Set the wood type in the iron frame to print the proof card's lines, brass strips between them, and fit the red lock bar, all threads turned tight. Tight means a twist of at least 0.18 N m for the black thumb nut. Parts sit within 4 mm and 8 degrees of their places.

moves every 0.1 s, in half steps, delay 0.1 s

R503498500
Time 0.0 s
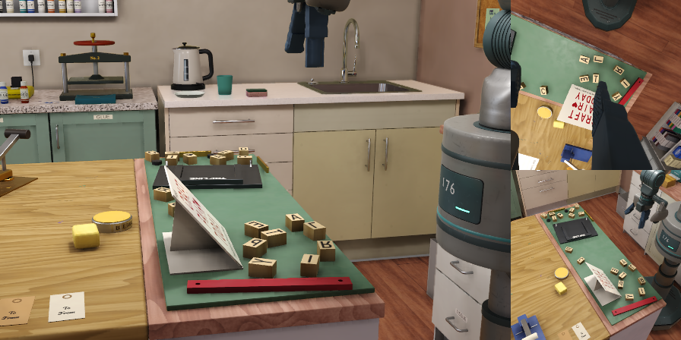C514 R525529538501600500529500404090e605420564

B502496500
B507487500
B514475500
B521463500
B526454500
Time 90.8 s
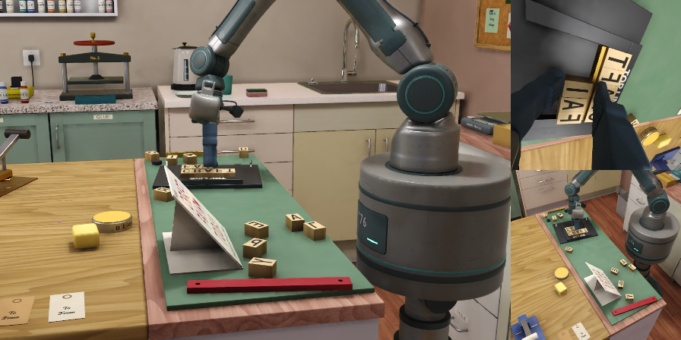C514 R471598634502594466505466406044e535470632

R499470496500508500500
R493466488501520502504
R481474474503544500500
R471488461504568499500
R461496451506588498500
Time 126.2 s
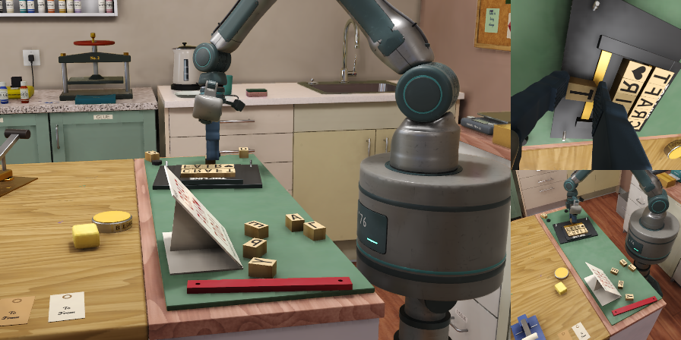C514 R472599654501598481505481402038e536471637

R501504474
R497504475
R480504483500500500500
R461504491
R446504495
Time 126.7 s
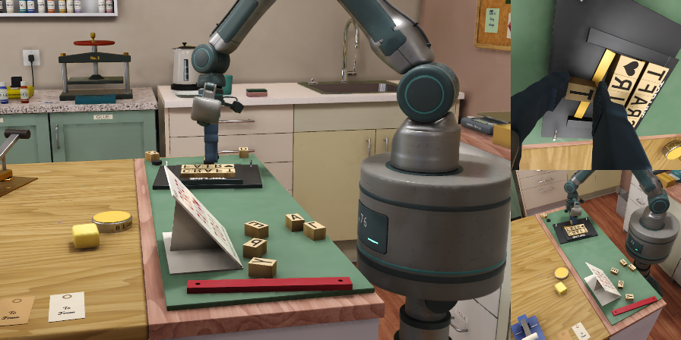C514 R469599649501598481505481402038e533472635

R443504497
R456504498
R473504497
R488504497
R498504497498500501510
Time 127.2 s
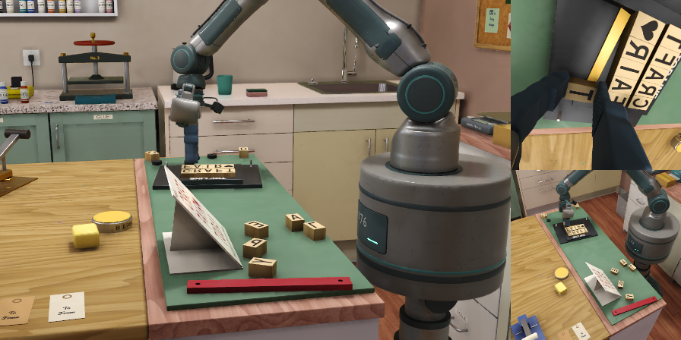C514 R458600649501598481505481402038e527477635

R500504497498500501505
hold
hold
R503498498498500501500
R503492498487500500500
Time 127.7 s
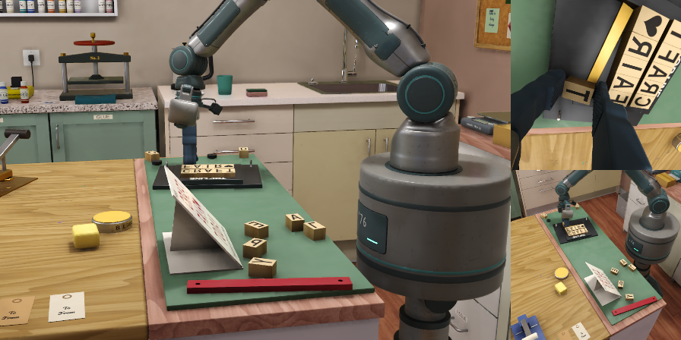C514 R458600649501598481505481402044e527477635

R504486499477500499500
R503484498477500499500
R504488495483500500500
R503492488
R502496483
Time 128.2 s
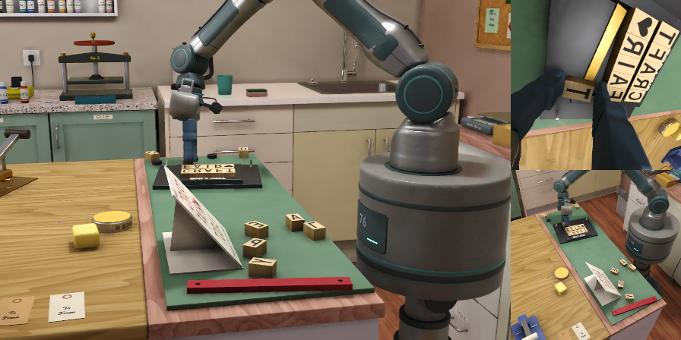C514 R458598648501594466505466406044e527479640

R503498480
R503498480
R502496486
R501496492
hold
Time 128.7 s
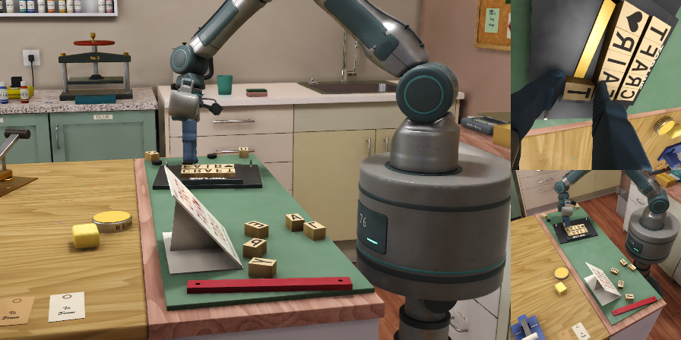C514 R458598644502594466505466406044e527479638

R503498498
hold
hold
R503498500507500500500
R504498502516502501500
R504498502518502501500
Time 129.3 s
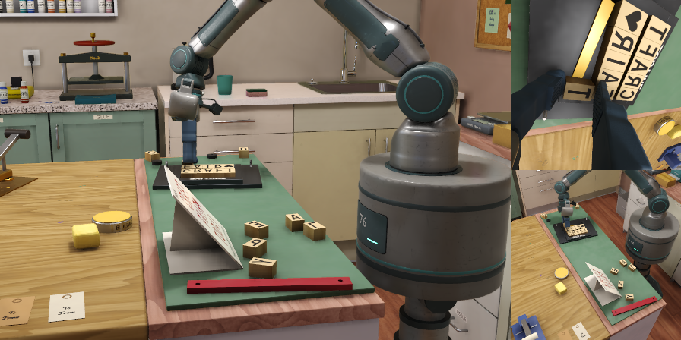C514 R458598644502595469505469405044e528477636

R504498502518502501500
hold
R502498499506500501500
hold
R502496499500500500491
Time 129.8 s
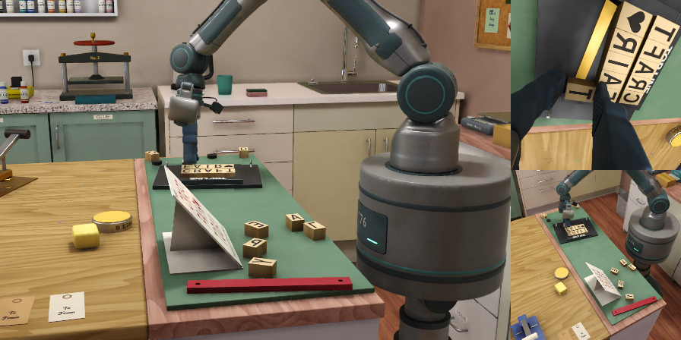C514 R458599645501598480504480402044e528476633

hold
hold
hold
R503498498500500500494
hold
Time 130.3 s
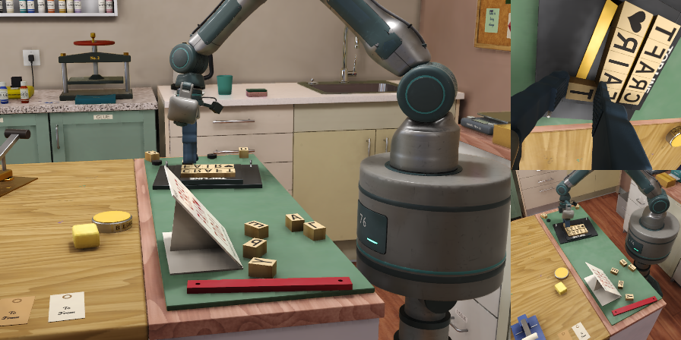C514 R458599645501598479504479402038e528476633

hold
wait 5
R504494499
R504488499
R502478499
R502472499
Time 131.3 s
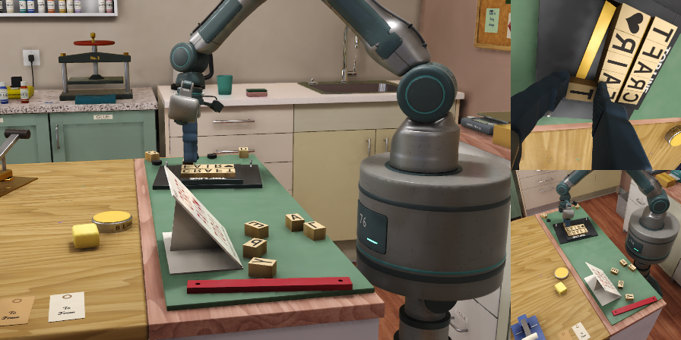C514 R458597645501598479504479402038e529475633

R503478498
R503488500500502500500
R502496509500512500500
R500498520500528500500
R497498537500552500500
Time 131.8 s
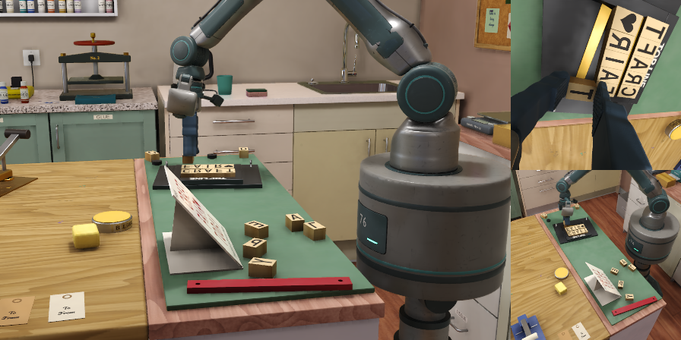C514 R458594647499598479494479402038e531474634

R497496552501574502500
R496496565501588502500
R495498571501596502500
R494508572501598502500
R493518568501594502500
